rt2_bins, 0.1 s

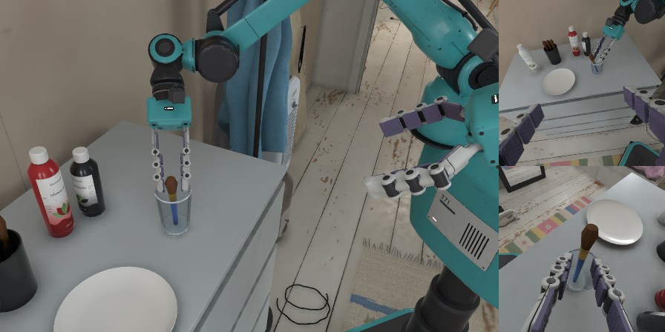R 685 -212 1112, 17 70 -69, 97 -24 0, 31. L 502 94 1337, 57 -58 -58, -69 -72 4, 116. Camera 809 409 1618, -33 -73 -60, -92 38 5

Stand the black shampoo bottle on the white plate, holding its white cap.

0 126 117 137 128 128 128 187 128 128 128 128 128 128 0
